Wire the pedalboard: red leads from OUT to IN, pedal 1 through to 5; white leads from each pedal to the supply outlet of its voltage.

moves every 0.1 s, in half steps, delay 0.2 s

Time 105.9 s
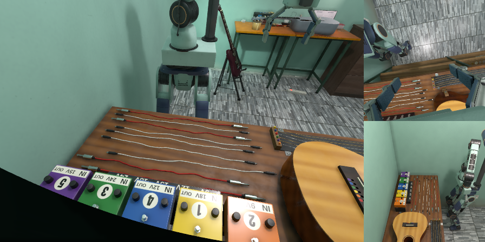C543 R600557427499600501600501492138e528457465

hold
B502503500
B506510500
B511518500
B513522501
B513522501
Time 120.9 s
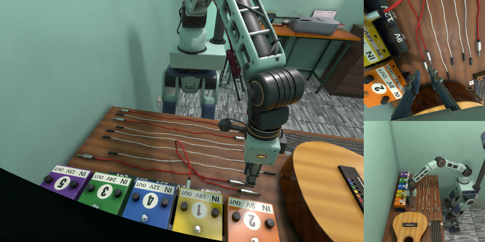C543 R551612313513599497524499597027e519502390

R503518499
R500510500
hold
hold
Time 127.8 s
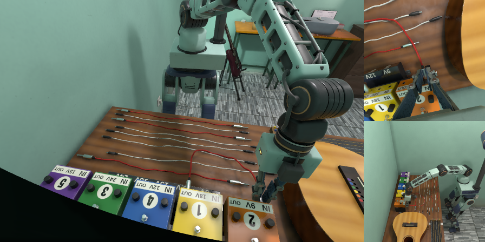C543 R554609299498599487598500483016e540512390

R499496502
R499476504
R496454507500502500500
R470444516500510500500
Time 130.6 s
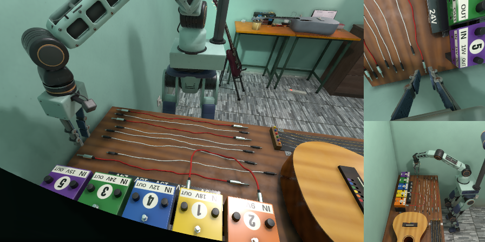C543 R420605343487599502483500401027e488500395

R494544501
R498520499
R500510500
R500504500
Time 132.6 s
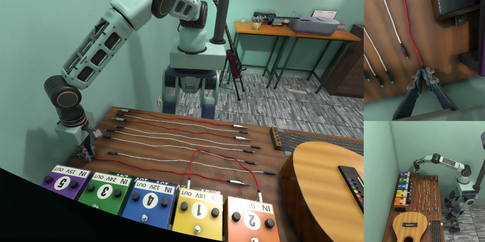C543 R417631344487599503482500402013e482515390

R503478499500496500500
R507454500500488500500
R509438501500470500500
R509438504502456501500e510444521
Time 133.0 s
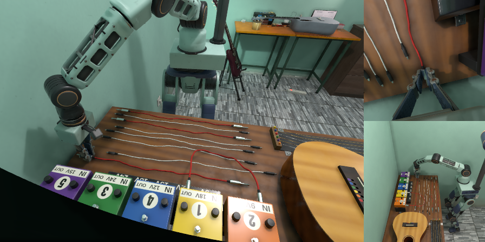C543 R417629344486599502483500401012e483513391

R509440504502450501500e508444524
R513442502501446498500e503446528
R516450501501444498500
R523456498501446498500
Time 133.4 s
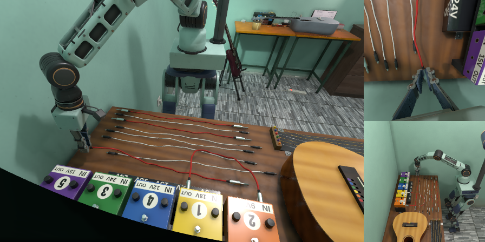C543 R419616344486599498513500401012e485501396

R535460494502446501500
R548464489502446501500
R568476480501448498500
R587488473501446498500
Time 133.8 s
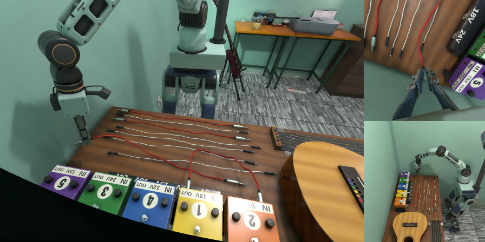C543 R425605343488599493553500415012e486490402

R605496468500446500500
R611498465500446500500
R612500464501448498500
R606506462501450498500
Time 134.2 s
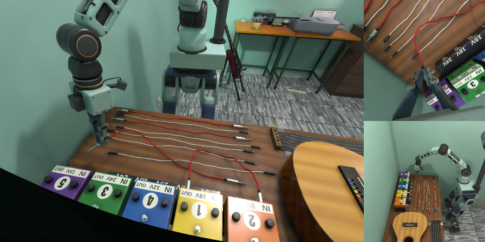C543 R443602338492599488583500444012e491484406

R583524464500460500500
R554540466500474500500
R521536471499488497500
R505522477499496497500
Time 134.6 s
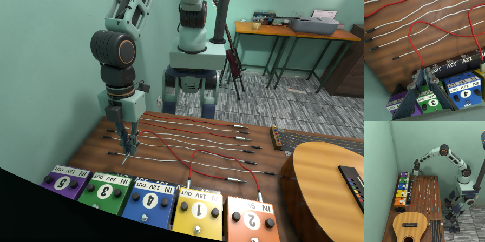C543 R465604330496599487597501477012e497483404

R497510486
R497502491
R498500496499500502500
hold
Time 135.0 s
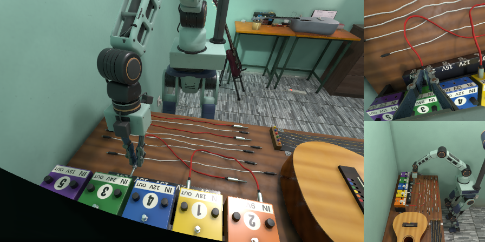C543 R468610325498599487598499483012e496488400

hold
hold
hold
R500498493
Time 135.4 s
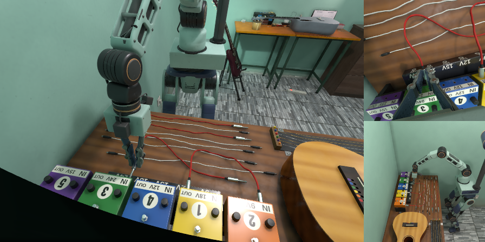C543 R468610325498599486598500483012e496488400

R498498484
R499500480
R499500480
R496500481
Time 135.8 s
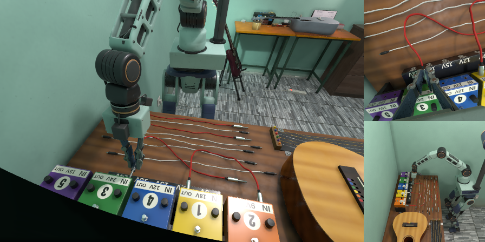C543 R468609323498599487598500483012e496489399

R495500475
R495500475
R496500476
R496500473
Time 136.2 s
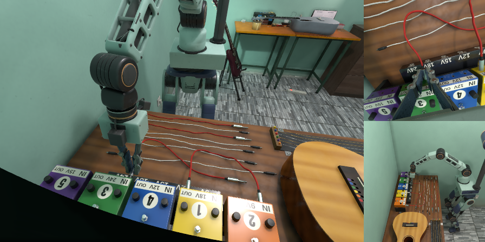C543 R467609318498599487599500483012e495493397

R494500470
R494500470
R496500473
R496500476
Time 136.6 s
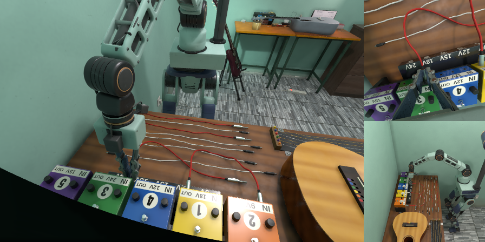C543 R466609314498599488599500483012e495497395

hold
hold
hold
hold
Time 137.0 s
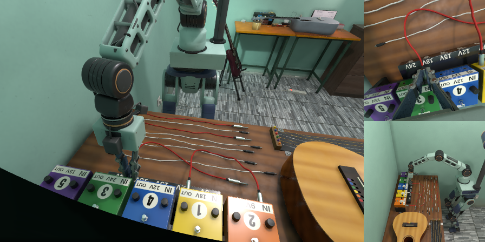C543 R466609314498599489598500483012e495499394

hold
hold
hold
R499500490
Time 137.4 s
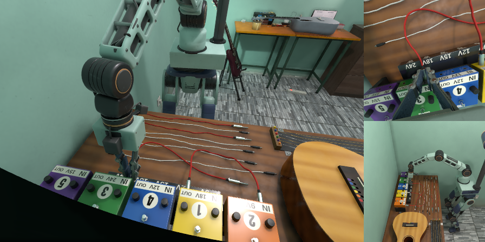C543 R466609314498599489598500483012e495499394

R501500503
R501500506
R501500506497500501510
R501500503500500500508
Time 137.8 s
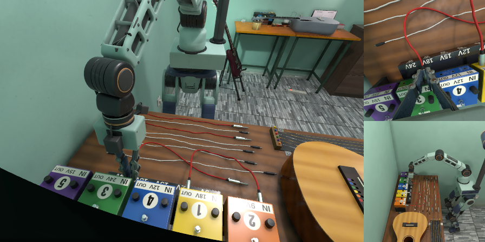C543 R466609314497599487598500483012e495497395

hold
hold
R501496503
R501476506
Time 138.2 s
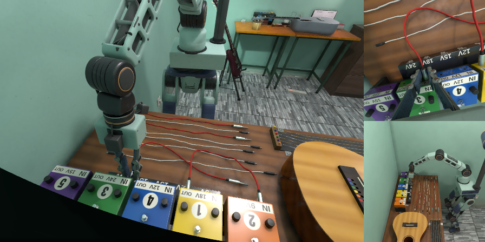C543 R466609315497599487598500483020e495496395

R506456506500498500500
R526446508500486500500
R551450510500470500500
R573470509500456500500
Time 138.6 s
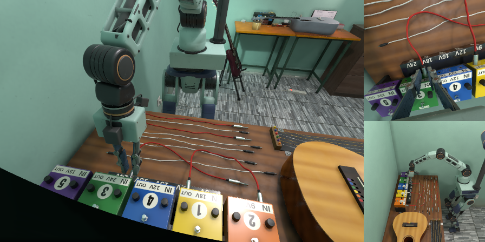C543 R467603316498599486599500485020e496493397

R587492507500448500503
R592504505502446501500
R592504505502444501500
R595502508501444498500
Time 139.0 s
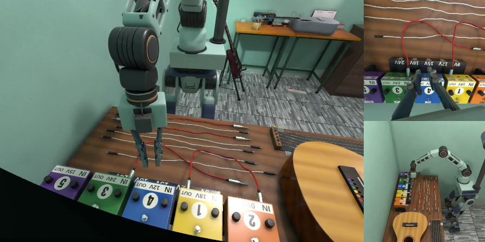C543 R484598318502599486598500519022e499485402

R591502507501446498500
R594504507501444498500
R592504505500444500500
R594504507500444500500
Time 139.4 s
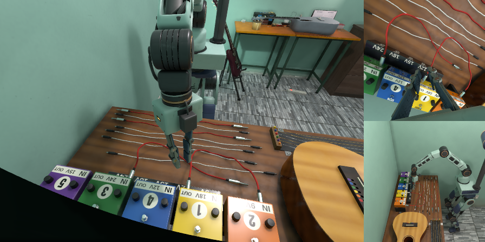C543 R505598320508599489581500558023e503484403

R595502508500444500503
R594504507500444500500
R589510506501446498500
R580534505501454498500
